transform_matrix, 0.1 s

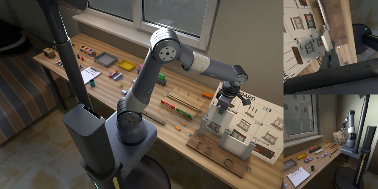R 359 -335 1060, 0 0 -100, -100 1 0, 5. Base. Camera -342 -417 1792, 54 45 -71, 61 -79 -4
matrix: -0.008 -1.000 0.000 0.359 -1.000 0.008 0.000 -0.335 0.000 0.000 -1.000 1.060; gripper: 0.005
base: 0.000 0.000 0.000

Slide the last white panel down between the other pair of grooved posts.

matrix: -0.008 -1.000 0.000 0.359 -1.000 0.008 -0.001 -0.335 0.001 0.000 -1.000 1.054; gripper: 0.000
